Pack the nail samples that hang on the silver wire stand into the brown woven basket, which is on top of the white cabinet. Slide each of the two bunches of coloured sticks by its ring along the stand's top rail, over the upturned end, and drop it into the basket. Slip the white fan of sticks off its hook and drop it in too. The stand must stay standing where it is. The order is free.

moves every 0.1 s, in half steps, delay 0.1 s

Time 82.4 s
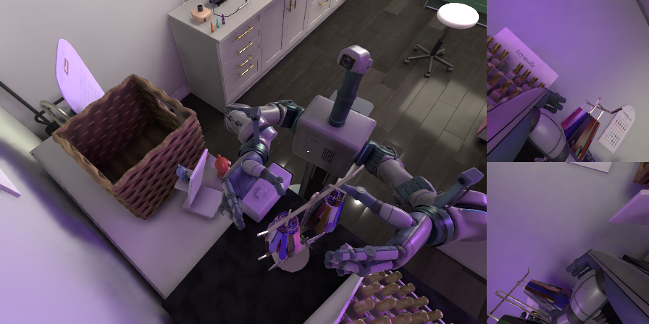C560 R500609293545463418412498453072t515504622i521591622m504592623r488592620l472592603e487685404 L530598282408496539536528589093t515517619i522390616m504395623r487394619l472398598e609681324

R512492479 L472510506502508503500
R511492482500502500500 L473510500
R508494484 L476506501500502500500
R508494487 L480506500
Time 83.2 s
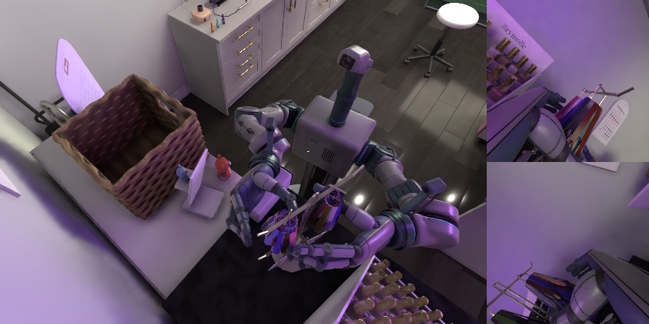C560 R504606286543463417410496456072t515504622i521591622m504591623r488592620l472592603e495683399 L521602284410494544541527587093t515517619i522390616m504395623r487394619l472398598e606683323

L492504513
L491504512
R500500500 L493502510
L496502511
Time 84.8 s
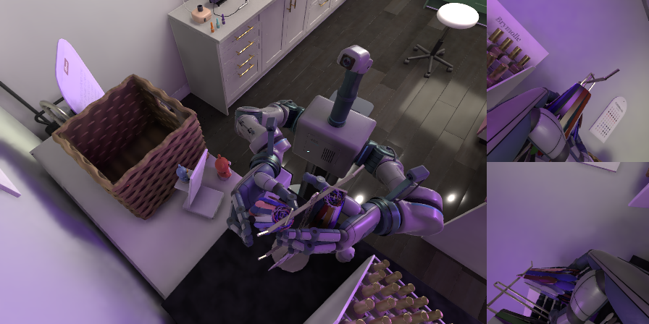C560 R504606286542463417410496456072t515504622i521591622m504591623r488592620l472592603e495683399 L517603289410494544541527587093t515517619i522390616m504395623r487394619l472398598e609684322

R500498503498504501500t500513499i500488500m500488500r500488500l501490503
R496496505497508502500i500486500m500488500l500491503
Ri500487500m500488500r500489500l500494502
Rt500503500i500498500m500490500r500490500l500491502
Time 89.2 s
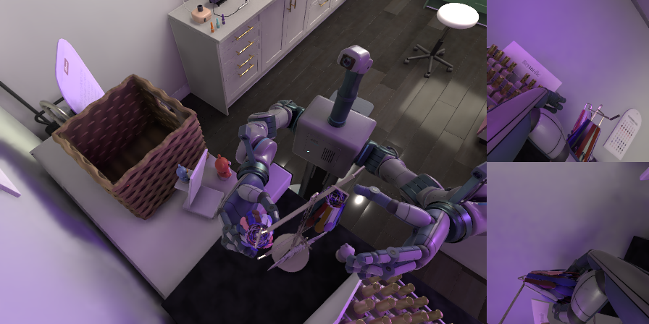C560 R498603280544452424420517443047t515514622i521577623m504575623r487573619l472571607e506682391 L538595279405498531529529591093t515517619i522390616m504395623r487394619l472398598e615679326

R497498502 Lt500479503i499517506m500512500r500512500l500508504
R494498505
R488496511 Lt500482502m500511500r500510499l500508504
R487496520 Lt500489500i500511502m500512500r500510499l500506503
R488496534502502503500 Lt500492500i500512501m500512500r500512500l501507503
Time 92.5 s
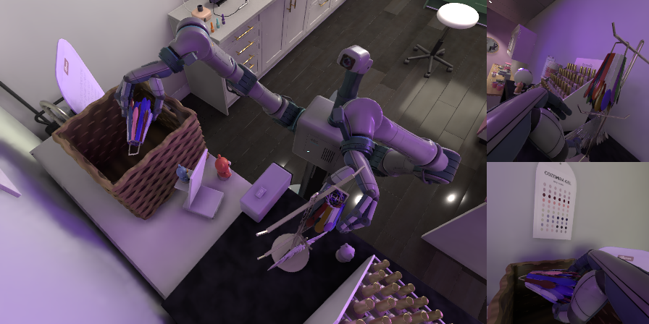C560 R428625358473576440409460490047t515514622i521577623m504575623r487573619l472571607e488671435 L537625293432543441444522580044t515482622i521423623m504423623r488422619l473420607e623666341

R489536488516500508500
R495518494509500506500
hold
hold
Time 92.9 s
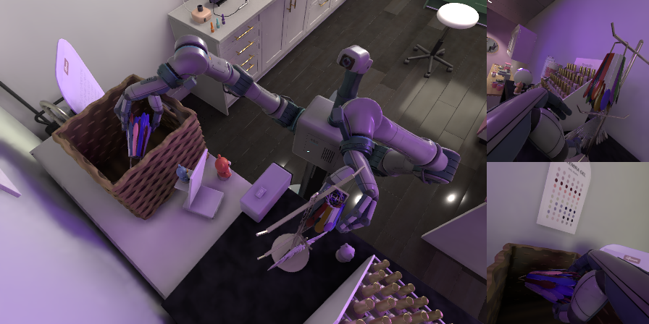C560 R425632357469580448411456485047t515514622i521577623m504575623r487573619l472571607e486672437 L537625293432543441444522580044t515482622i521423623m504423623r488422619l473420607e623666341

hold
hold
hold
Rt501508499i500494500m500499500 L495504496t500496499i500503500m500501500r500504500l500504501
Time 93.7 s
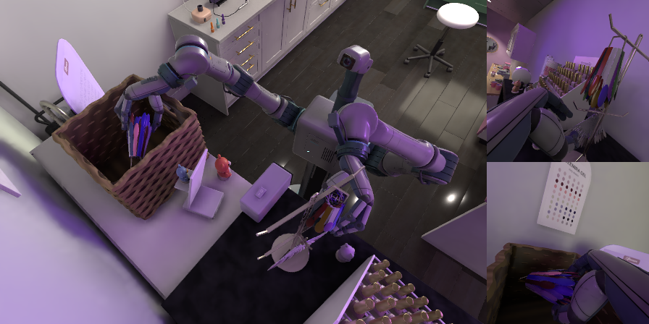C560 R426632357469580448411456485053t515511623i521580623m504578623r487575619l472573607e486672437 L533628290432543441444522580027t516470620i521431623m504426622r488426619l473424608e620666341

Rt500487499i500514499m500514500r500517500l500520496 L470520473
Rt500492499i500509499l500514496 L473516478m500499501
Rt500499500l500507498 L478514481e482508489
Rt500503500i500499500l500502499 L485508486
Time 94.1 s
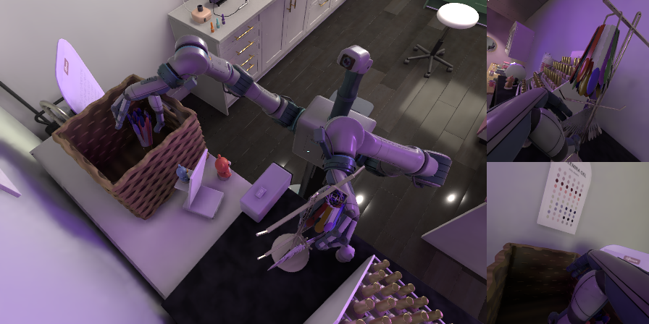C560 R425632357469580448411456485076t515501622i521593622m504591623r487591619l472591603e486672436 L527632284432543441444522580036t514478622i521427623m504427623r488426619l473424608e616667339

Rr500501500 L491506492
L496502495
hold
hold
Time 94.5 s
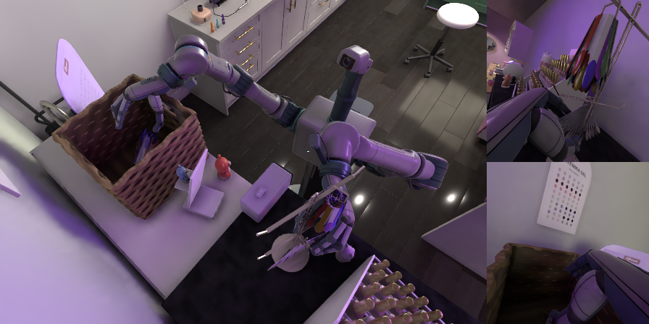C560 R425632357469580448411456485073t515503622i521591622m504591623r487592619l472592603e486672436 L526632283432543441444522580036t514478622i521427623m504427623r488426619l473424608e615668338

hold
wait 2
R503492498t500505500i500489501m500494500r500493500l500495502 Lt501494500i500503500m500505500r500505500l500505500
R511480494498498501500t500511500i500485501m500488500r500487500l500490503
R521466492497492502500t500511500i500492500m500488500r500487500l501489503 Li500503500m500506500r500505500l500505500
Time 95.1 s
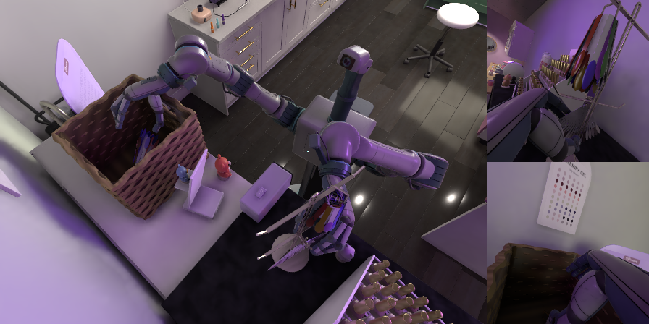C560 R426631357469580448411456485066t515506622i521585623m504588623r487588619l472589604e488671435 L525632283432543441444522580032t515475622i521429623m504429623r488429619l473427608e615668338

R533454490495490506500t500508500i500497500m500495500r500495500l501491502 Lt500496500i500503500m500505500r500505500l500506500
R546446491493486510500t500506500i500497500m500495500r500496500l500499500 Lt500496500i500503500m500505500r500505500l500506500
R558444494493482510500t500503500i500499500m500499500l500498501 L501500502i500503500m500506500r500505500l500505500
R567450500490480510500t500499500i500496500m500497500r500498500 Lt500496500i500503500m500505500r500505500l500504500
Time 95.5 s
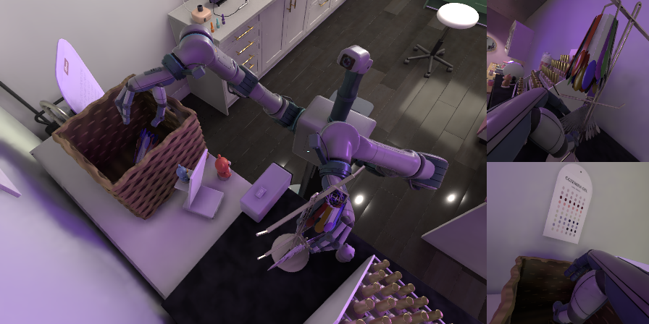C560 R434621354470576442415451479046t515517622i521577623m504578623r487578619l472580606e492668432 L526632283432543441444522580021t515470622i521432623m504436623r488435619l473434608e615668338

R575458504490478510500t501500500i500499500e492502529 Lt500496500i500503500m500506500r500505500l500504500
R577472510491478512500t500501500i500498500e482510539 Lt500496500i500503500m500506500r500505500l500504500
R577482513491478512500t501508499i500496500m500497500 Lt500496500i500504500m500506500r500505500l500504500
R577490513493478510500t500502500i500501500m501500500 Lt499496500i500504500m500506500r500505500l500504500
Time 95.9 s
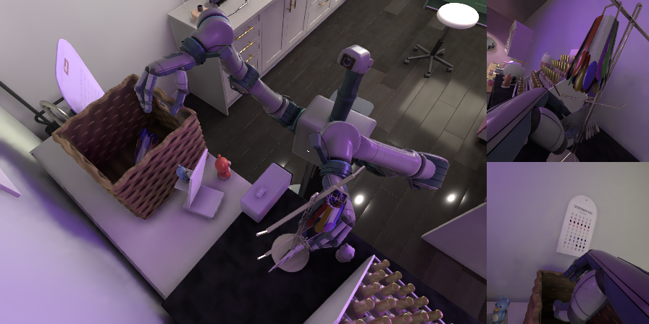C560 R451612355474569433424442470043t515518622i521575623m504576623r487577619l473578607e490669440 L526632283432543441444522580011t516465622i521436623m504443623r488442619l473439608e615668338

R577496513494478509500i500502500m500501500 Lt499496500i500504500r500505500l500505500
R578500511494478509500m500501500 Lt500496500i500504499r500504500l500505499
R580502510496478508500 Lt500501500i500505499m500501499
R580506507498480507500 Li500503499
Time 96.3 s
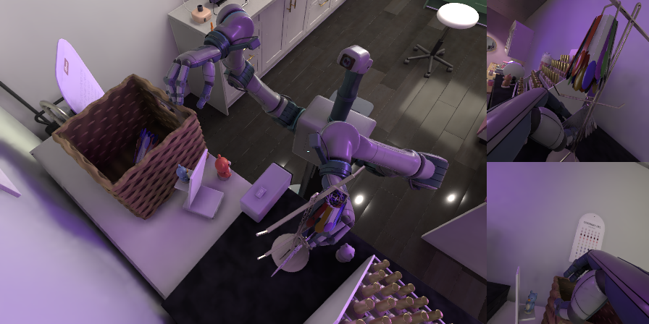C560 R468611357480564426435435462042t515520622i521576623m504576623r487577619l473578607e486672448 L526632283432543441444522580004t515463622i521441622m504447624r488447619l473446607e615668338

R581506505499480508500 Lt500496499i500496501m500503499
R577504503500480507500 Lt501488497i500497501m500504499
R566502501502482506500 Lt501484494i500502499m500505498
R549502498502488503500 Lt501485494i500506499m501507497
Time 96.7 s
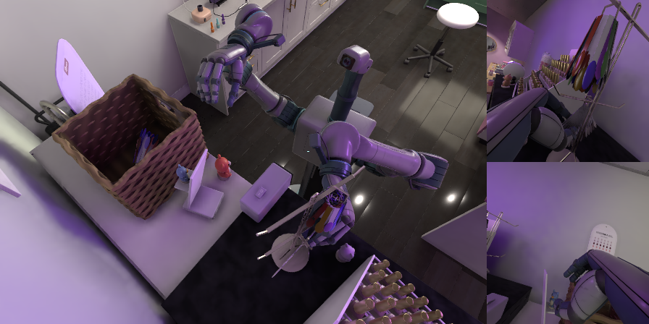C560 R485612358487562423445431453042t515519622i521576623m504576623r487577619l473578607e486673450 L526632283432543441444522580002t516460622i521439622m504447624r488448619l473446607e615668338

R530500497501492502500 Li500507498m501509496r500501500
R513500498
hold
hold
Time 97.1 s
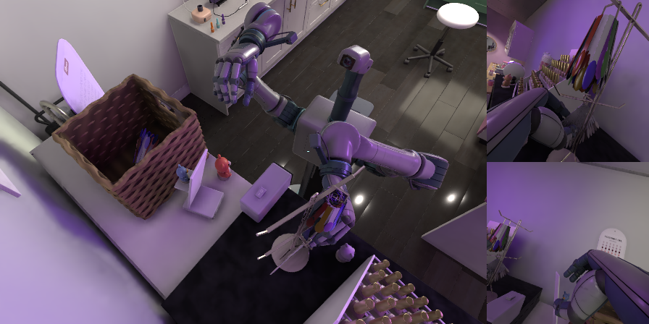C560 R491612358490563423448431450042t515519622i521576623m504576623r487577619l473578607e486673450 L526632283432543441444522580001t516459622i521440622m504447624r488449619l473446607e615668338

hold
L503500498491502494500
L507500492482502486500
L509500488480502483500
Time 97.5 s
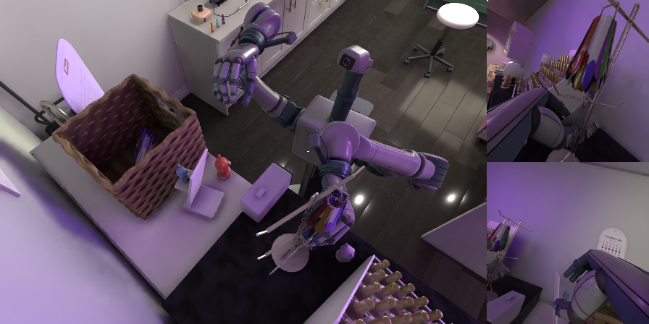C560 R491612358490563423448431450042t515519622i521576623m504576623r487577619l473578607e486673450 L526632283432542439446527579001t516459622i521440622m504447624r488449619l473446607e617668338

L507500490477502482500
L507500490476504481500
L508500491476504481500e522514483
L510500490478502484500t499488495m501509495
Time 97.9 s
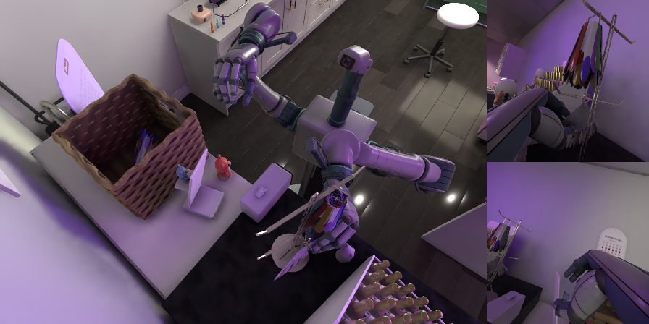C560 R491612358490563423448431450042t515519622i521576623m504576623r487577619l473578607e486673450 L528632280437540434452548574001t516459622i521440622m504447624r488449619l473446607e621670335

L509498488480502487500
L507494490484502489500
L506492491490502493500
L504490492495502496500
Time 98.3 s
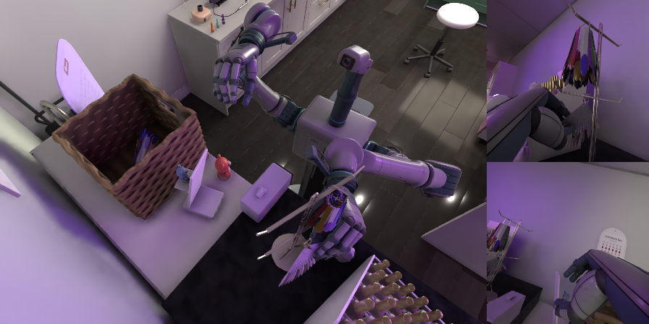C560 R491612358490563423448431450042t515519622i521576623m504576623r487577619l473578607e486673450 L530631278440537429459561567001t516460622i521440622m505447624r488449619l473446607e625672334

L506490491
L507490490499502498500
L509490488
L511490484497500500500i499504499m500510495
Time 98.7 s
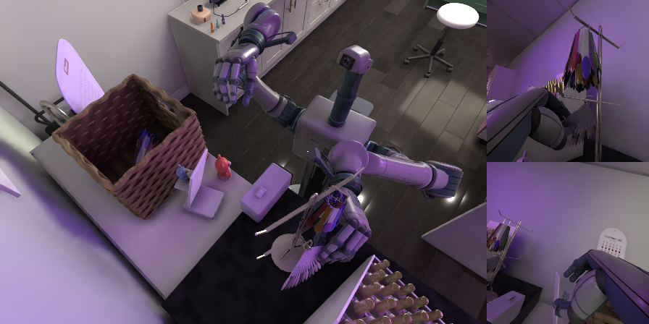C560 R491612358490563423448431450042t515519622i521576623m504576623r487577619l473578607e486673450 L531629276439537430461563567001t515460622i521441622m505447624r488449619l473446607e625672333

L511492484
L507498490497500500500
L502500496
hold
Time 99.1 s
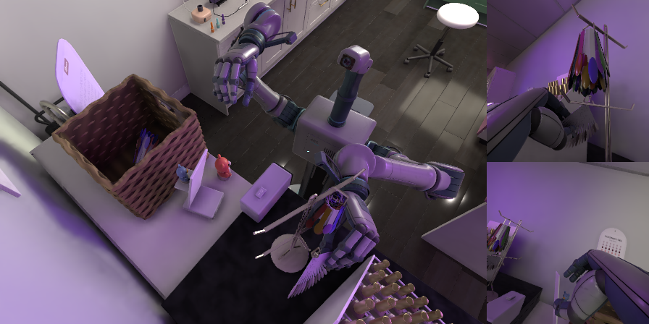C560 R491612358490563423448431450042t515519622i521576623m504576623r487577619l473578607e486673450 L533628273440536429461565566001t515460622i521440622m504447623r488449619l473446607e626673333

hold
hold
hold
hold
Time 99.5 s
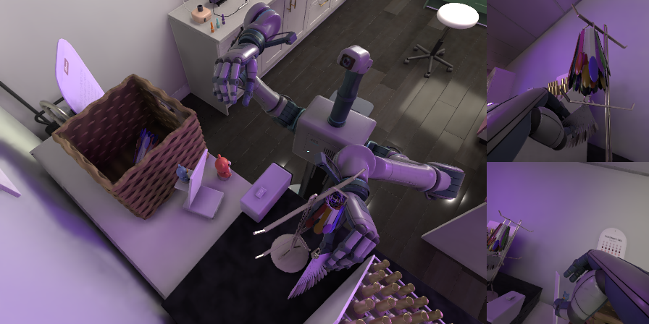C560 R491612358490563423448431450042t515519622i521576623m504576623r487577619l473578607e486673450 L533628273440536429461565566001t515460622i521440622m504447623r488449619l473446607e626673333

L506498501502500499500
L512494503503502498500
L525488506506504495500
L534484509508506494500
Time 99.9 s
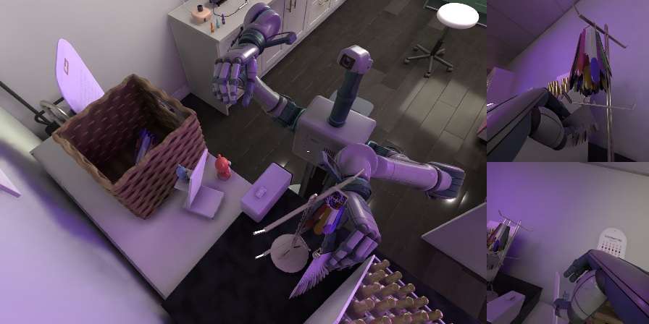C560 R491612358490563423448431450042t515519622i521576623m504576623r487577619l473578607e486673450 L534628273439538430463564567001t515460622i521440622m504447623r488449619l473446607e628673333

L542482513510508493500
L546482515511510492500e527506500
L553480520511512492500e532510499
L555482526510516490500m501511495
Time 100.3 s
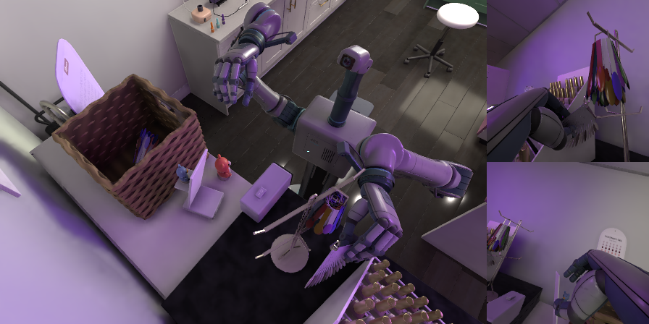C560 R491612358490563423448431450042t515519622i521576623m504576623r487577619l473578607e486673450 L544624277437546437471561574001t515460622i521440622m504447623r488449619l473446607e634674334

L554482535504522489500
L546486541502526489500
L532492546499530488500
L518498547494530489500
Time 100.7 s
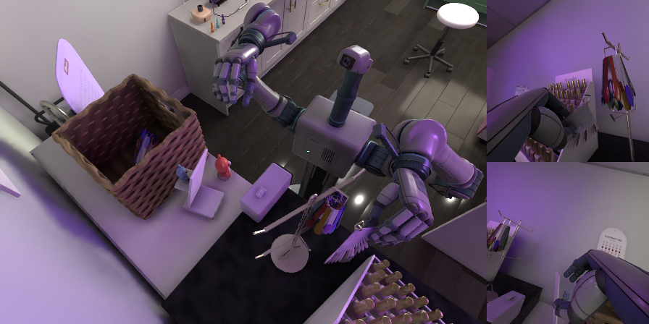C560 R491612358490563423448431450042t515519622i521576623m504576623r487577619l473578607e486673450 L554621285431553450489560579001t516460622i521440622m505448624r488449619l473446607e643677334

L504502545490530490500
L492502543488530491500
L480504543487530492500t498488495
L471504542485530494500e499516486
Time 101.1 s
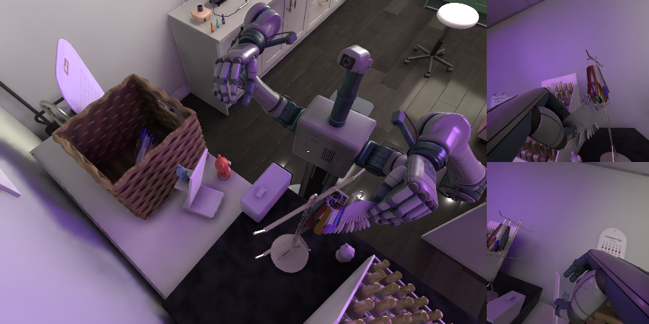C560 R491612358490563423448431450042t515519622i521576623m504576623r487577619l473578607e486673450 L554621296425555462511566574001t516460622i521440622m505448624r488449619l473446607e647680333

L464504539485530494500e494512485
L459506538488528494500e490506487
L453504540488528494500e483502488
L447502540485530494500
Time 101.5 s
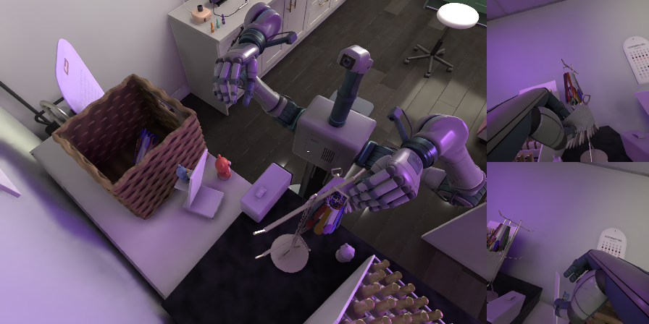C560 R491612358490563423448431450042t515519622i521576623m504576623r487577619l473578607e486673450 L545622305421555474529572562001t516460622i521441622m505448624r488449619l473446607e644682330

L440498540485530494500
R500500500 L433498540486530495500
L427496542488530494500
L424494542487530492500e438488491
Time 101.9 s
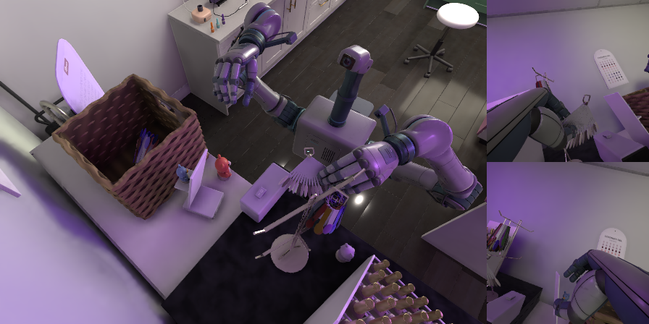C560 R491612358490563423448431450042t515519622i521576623m504576623r487577619l473578607e486673450 L532622314419557486545576546001t516460622i521441622m505448624r488449619l473446607e636680328

L422492543487530492500e430490493
L424492542488530494500e428488497
L425488543488530494500e422486503
L429486545488528494500e418486511
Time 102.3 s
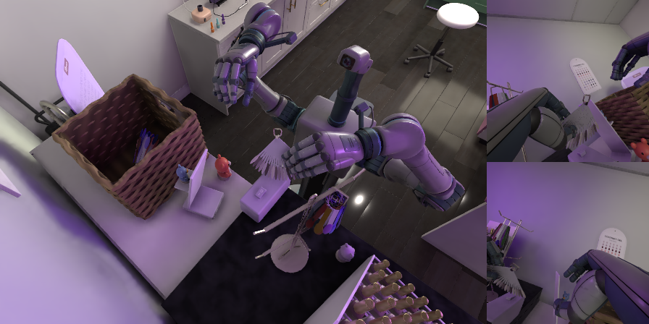C560 R491612358490563423448431450042t515519622i521576623m504576623r487577619l473578607e486673450 L515620324421561499558577526001t516460622i521441622m505448624r488449619l473446607e620677328

L435488546488524494500e422486519
L444490545488522494500
L462494536489516496500
L480496523493510498500
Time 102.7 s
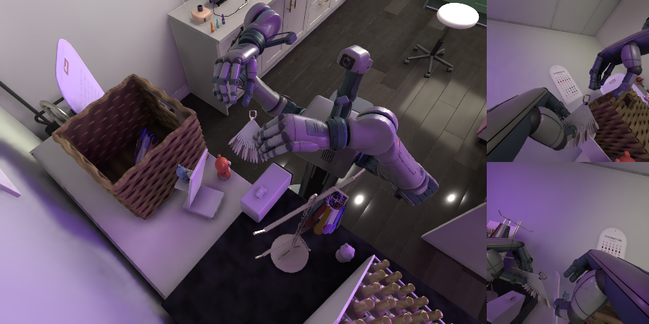C560 R491612358490563423448431450042t515519622i521576623m504576623r487577619l473578607e486673450 L502617334424565507565575508001t516460622i521441622m505448624r488449619l473446607e605674332

L494496509
hold
L502500499
hold
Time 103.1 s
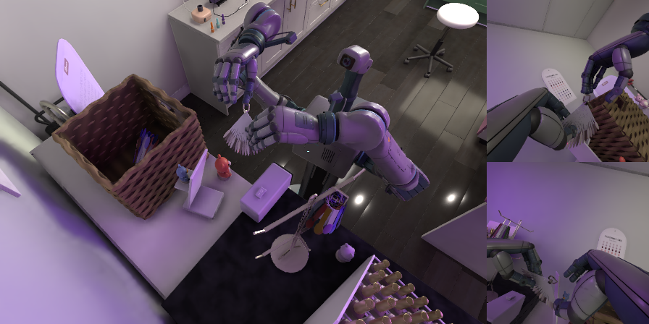C560 R491612358490563423448431450042t515519622i521576623m504576623r487577619l473578607e486673450 L501617336425566508566575504001t516460622i521441622m505448624r488449619l473446607e603673333

R499502498t500505500i500494500m500495500r500495500l500495501
R497510490
R496518478t500505500i500494500m500494500r500495500l500494500
R494528465t500504500i500494500m500494500r500495500l500496500
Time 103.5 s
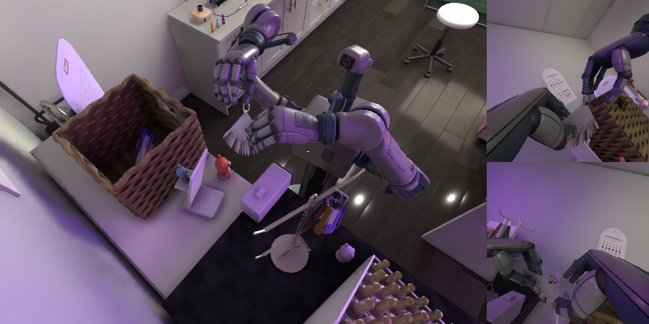C560 R491614356490563423448431450033t516523622i521571623m504572623r487572619l472574608e485673449 L500617336425566508566575504001t516460622i521441622m505448624r488449619l473446607e603673333

R492536456t499504500i500494500m500494500r500495500l500495500
R494538455t499504500i500493500m500494500r500495500l500493500
R494534459t500504500i500493499m500494500r500495500
R496526471t500504500i500494499m500494500r500495500l500495500
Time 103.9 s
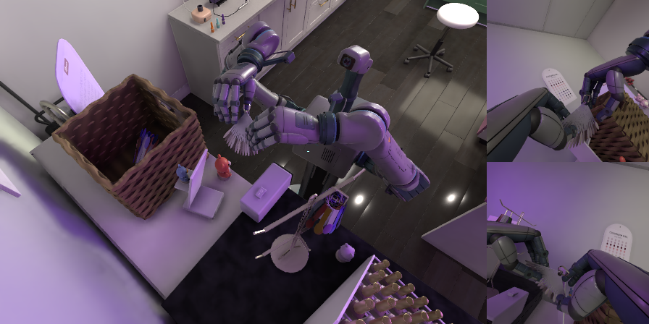C560 R489621347490563423448431450021t515528622i521563623m504564623r487566619l472566608e482676447 L500617336425566508566575504001t516460622i521441622m505448624r488449619l473446607e603673333

R497516482t500505500i500495499m500494500r500495500l500496500
R500506493t500505500i500495499m500494500r500495500l500496500
R500502497t500505500i500495499m500494500r500495500l500496500
Rt500505500i500495499m500494500r500495500l500496500
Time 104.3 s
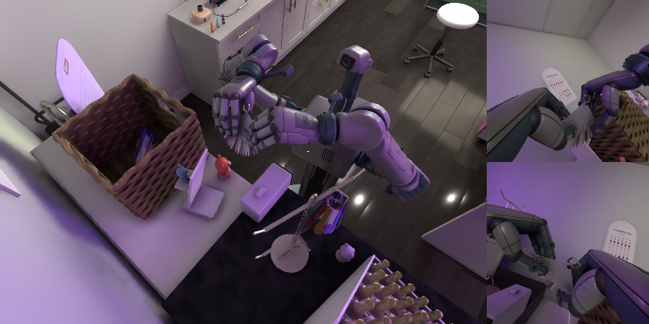C560 R489624344490563423448431450008t515534622i521557622m504556623r487560619l472561608e481677446 L500617336425566508566575504001t516460622i520441622m505448624r488449619l473446607e603673333

Rt500505500i500501500r500495500l500495500
Rt500503498i500498499m500499499r500491500l500492499
Rt501508496i499494498m500499498
Rt501513495i499490497m500497498
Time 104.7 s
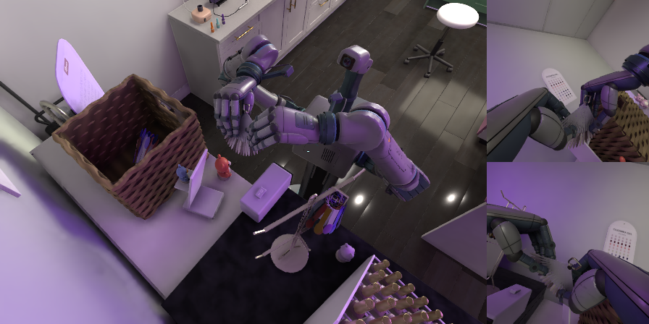C560 R489624344490563423448431450003t515536622i521556621m504553623r487551620l472553607e481677446 L500617336425566508566575504001t516460622i520441622m505448624r488449619l473446607e603673333

Rt501513495m500496498
Lt498491497i501503500m500508496l500501500
Rt501513495i499491497r500499500l500499500 Lt499497499i500501500m500503499l500501500
Lt500501500i500499500m500499500r500499500l500499500
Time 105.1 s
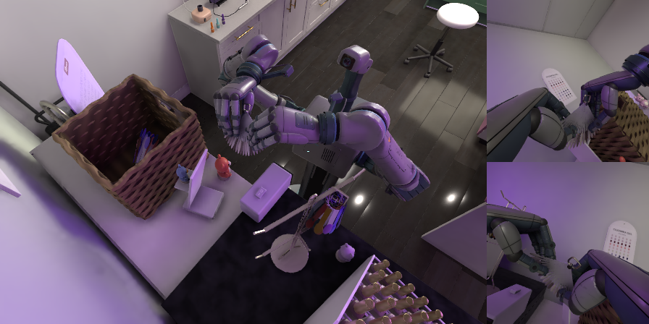C560 R489624344490563423448431450001t515537621i521555621m504552622r487549620l472551606e481676446 L500617336425566508566575504002t516461622i521441622m505448624r488449619l473447607e603673333

Lt500503500i499496500m500497500r500496500l499496500
Lt500504499i500494500m501494500r500494500l500495500
Lt499518499i500482500m501482499r500482501l498484501
Rr501497499 Lt499524499i500478501m500472500r500473500l499481501
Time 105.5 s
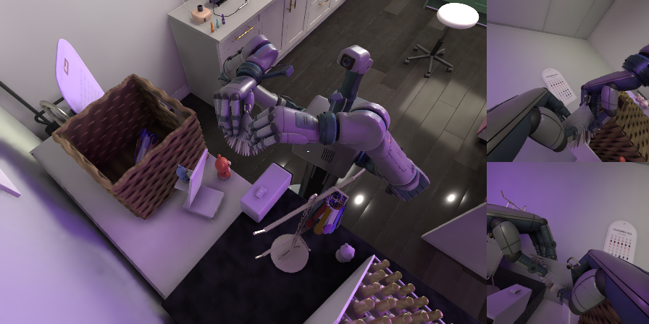C560 R489624344490563423448431450001t515537621i520554621m504552622r487549620l472550606e481676446 L500617336425566508566575504011t516465622i521435622m505442624r488444620l472442607e603673333

Lt499517500i500486501m499481499r500479500l500482500
Li500497500r500490499l501489499
Lm499499499r500497499l501493499
hold
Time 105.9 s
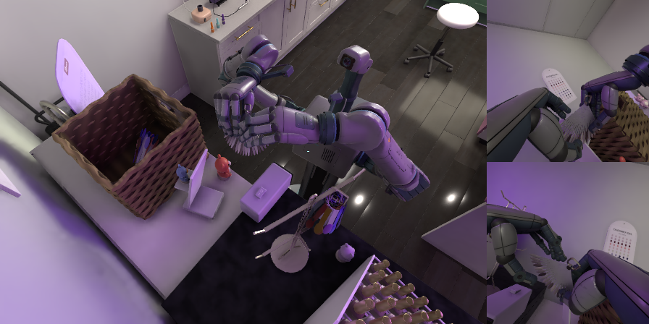C560 R489624344490563423448431450001t515537622i520554621m504552622r488548620l472550606e481676446 L500617336425566508566575504051t515485622i521419623m505420623r487420620l472421607e603673333

hold
Ll500499500
hold
L503498500
L512490499
L523480498
